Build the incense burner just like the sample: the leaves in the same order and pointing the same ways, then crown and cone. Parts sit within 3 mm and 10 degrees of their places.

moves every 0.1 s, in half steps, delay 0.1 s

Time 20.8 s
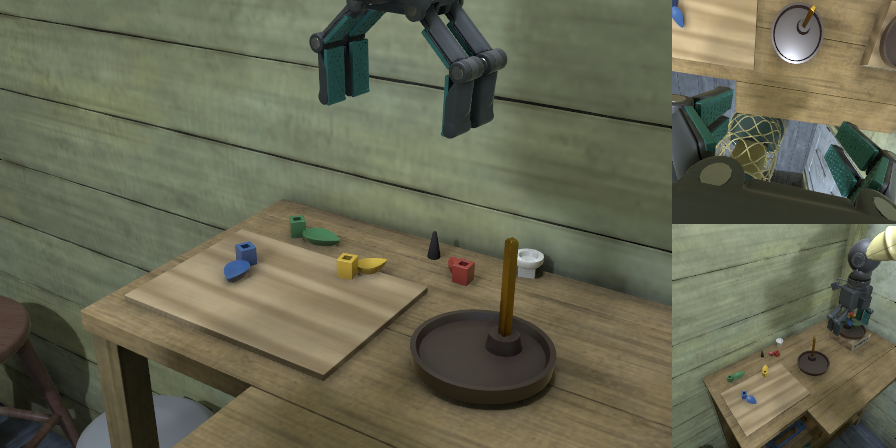C525 R513552413500600500573500432112e472433318

hold
B500500506
B500500521
R498500502 B500500539
R497500504 B500500551
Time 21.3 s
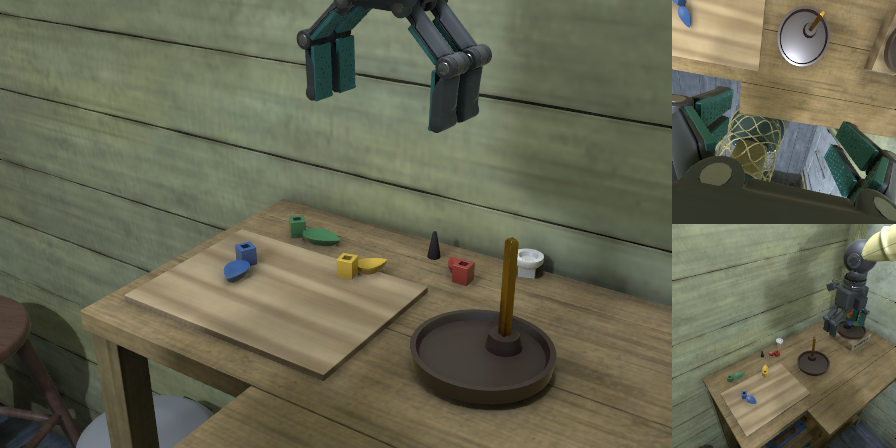C525 R509552418500600500576501435112e472433320

R497500504 B500500555
B500500550
B500500536
B500500517
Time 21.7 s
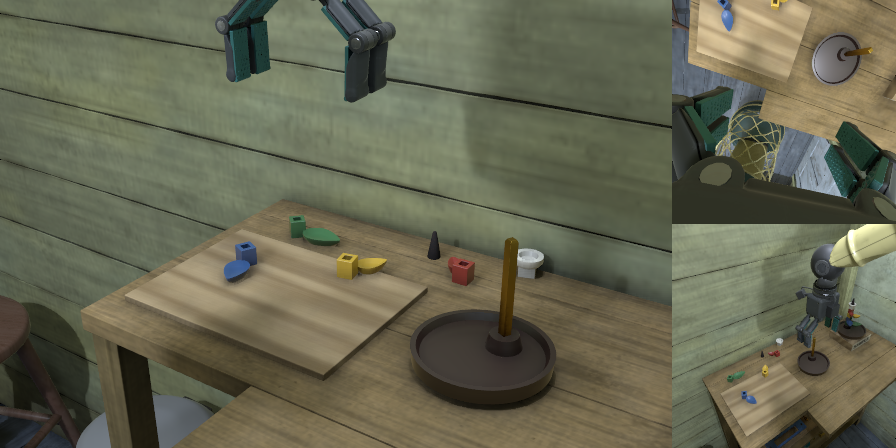C525 R491552436500600500585500447112e470433333

R501498496
R503498496
hold
hold
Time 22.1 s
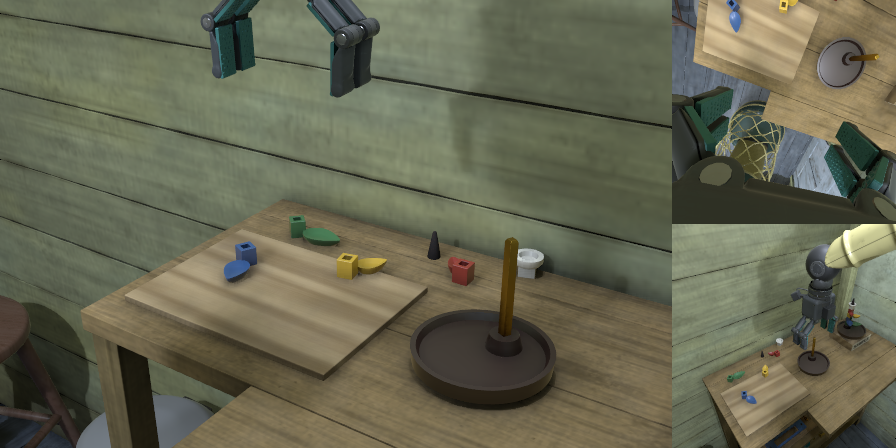C525 R490551437500600500586500448112e469433335

hold
hold
R498510516500488500460
R496522537500472500460
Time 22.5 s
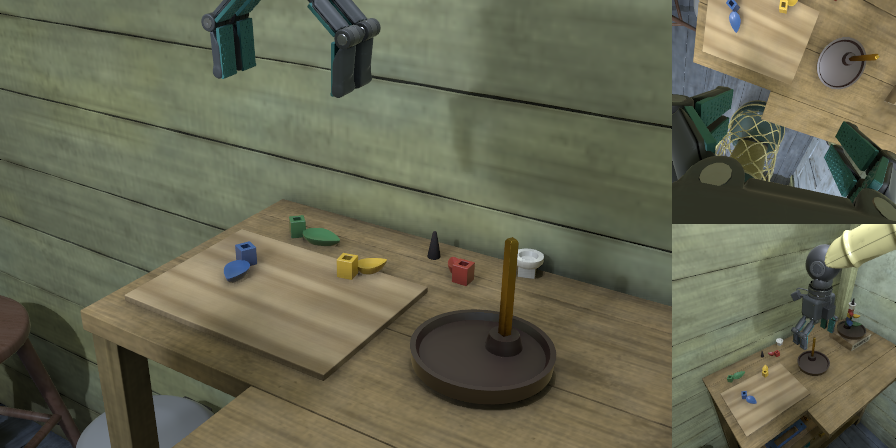C525 R490552437500600500586500449112e469433335

R495536561500456500460
R495546577500442500460
R494550585500436500476
R495552587502436500500
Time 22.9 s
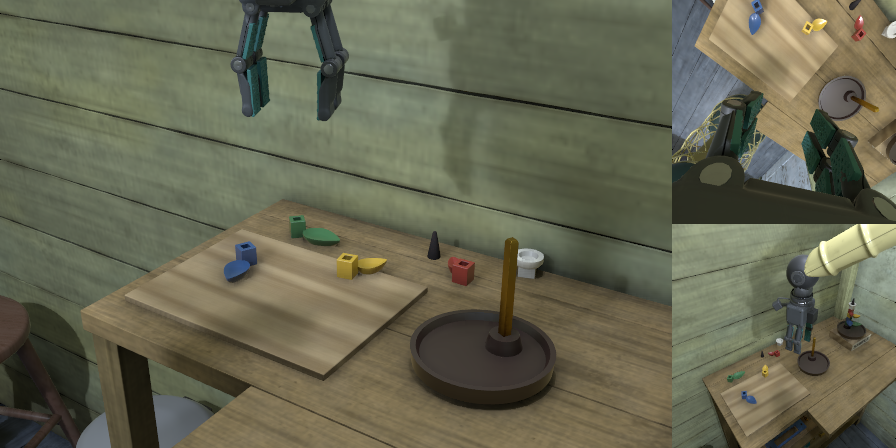C525 R489560451500600499599500483057e479439347

R492550586502436500500
R492550586502436500500
R493550588502434500500
R493552588502434500500
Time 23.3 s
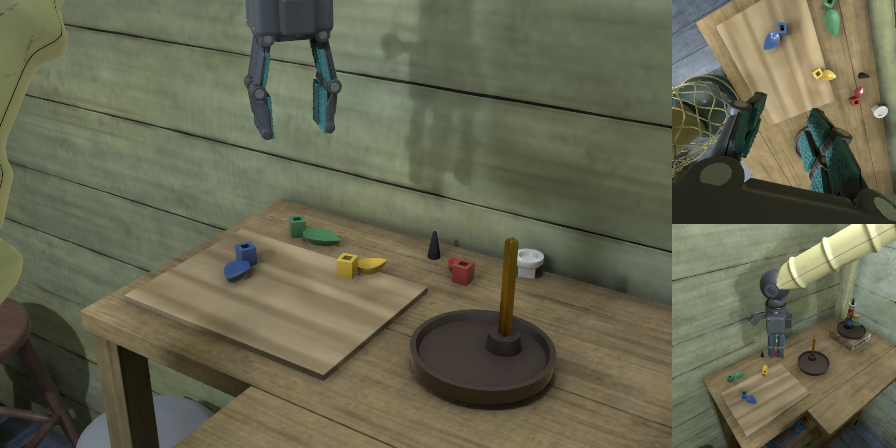C525 R488571470500600499595500532052e490452364

R494552585502436500500
R494550585502436500500
R493550588502434500500
R493554588502434500500e527588569
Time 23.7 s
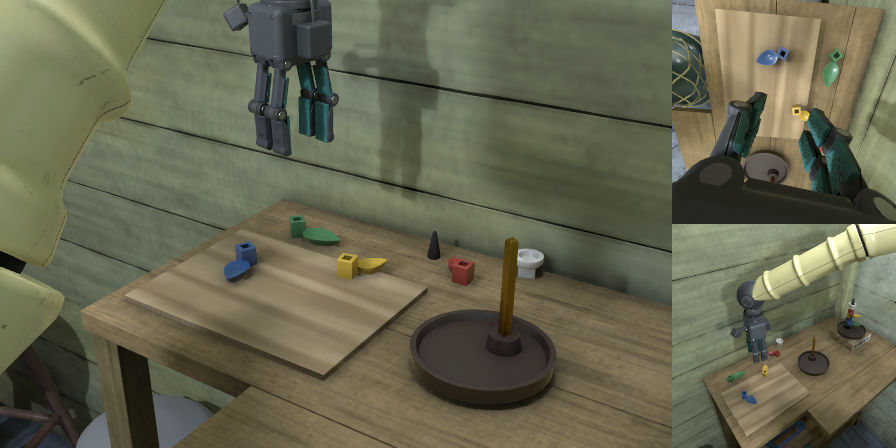C525 R487582489500600499569501573052e498468380

R494554585502434500500
R494556583502434500500
R492560580502436500500
R493566573502436500500
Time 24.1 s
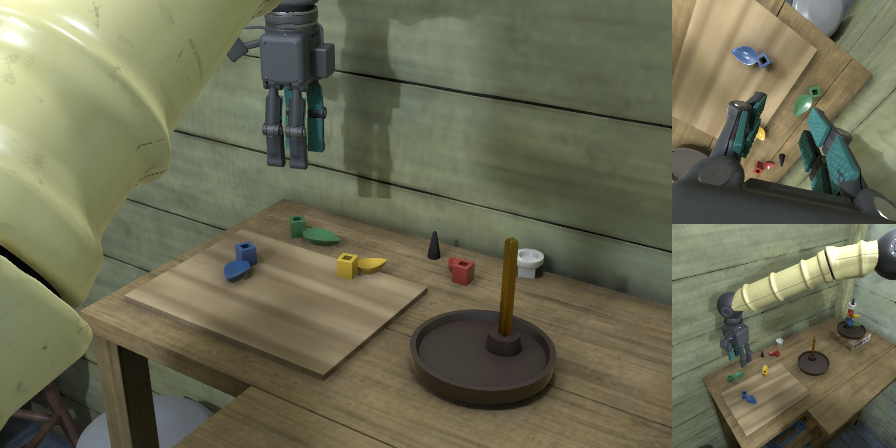C525 R486594507500600499526501597052e502488396

R496570563502438500500
R496572549502448500500
R495560529502468500500
R497542512
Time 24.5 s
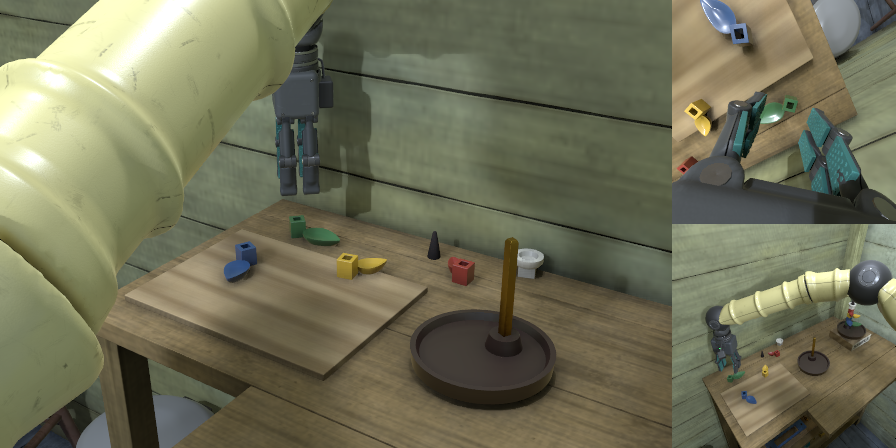C525 R486609519500600499485501599052e501507408

R498520502
hold
R500500498502500500500
hold
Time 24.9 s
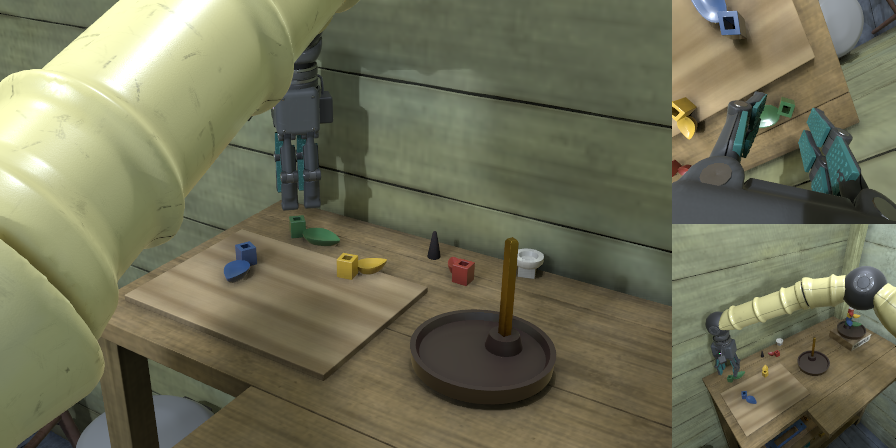C525 R485613520500600500483500598052e501511410

hold
hold
hold
R498500500
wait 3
R496512502503500496500
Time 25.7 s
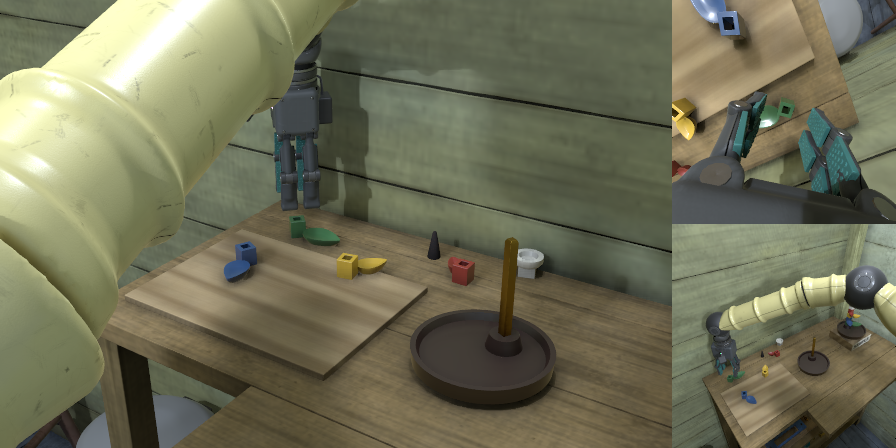C525 R485613520500600500482500598052e501511409

R494526503505502491500e491502505
R494534503507502489500
R498532502507502489500
R500526500
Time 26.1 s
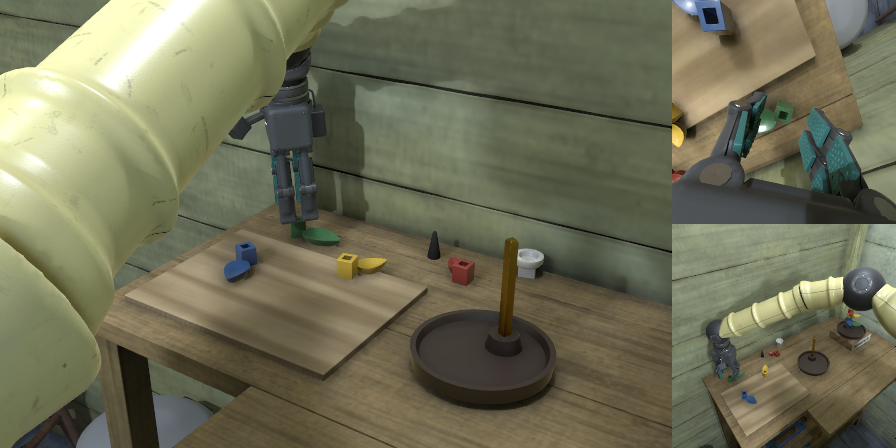C525 R484619521506600504483497599052e499511411

R500522500
hold
hold
R500498500
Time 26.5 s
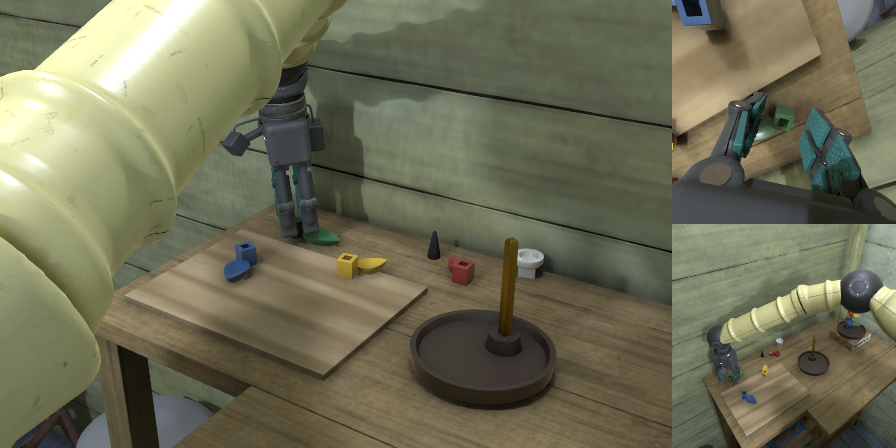C525 R485623521508600505484497599052e498512412

hold
R500500500500500500460
hold
hold
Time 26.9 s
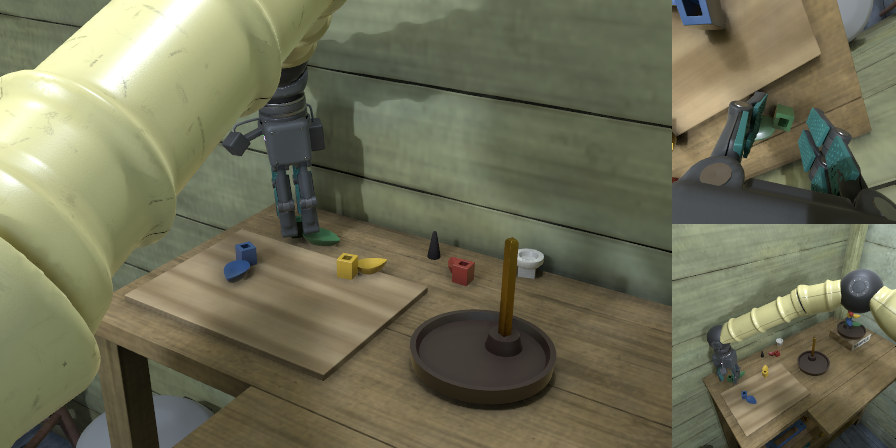C525 R485623521508600505484497599044e498512412

hold
hold
hold
R500496500
R500480500
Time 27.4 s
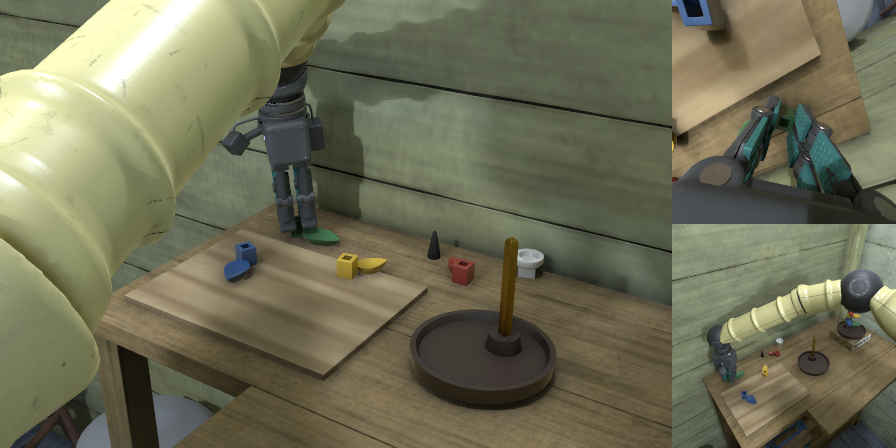C525 R484623521508600505484497599020e498512412

R502458498500502500500
R512434484500512500500
R524422467500522502500
R540426447500530504500e536432447
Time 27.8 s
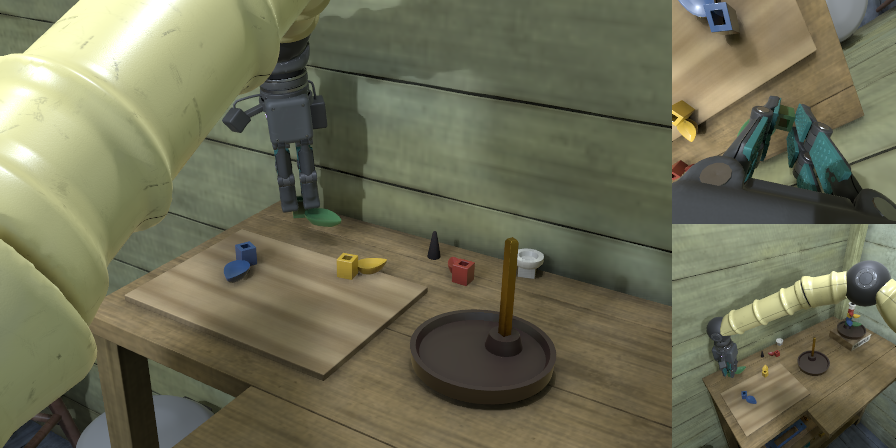C525 R486612519508600505490496599020e498506409

R552438433500536504500e545434438
R559450426500538504500
R559458422499538504500
R561462420499538504500
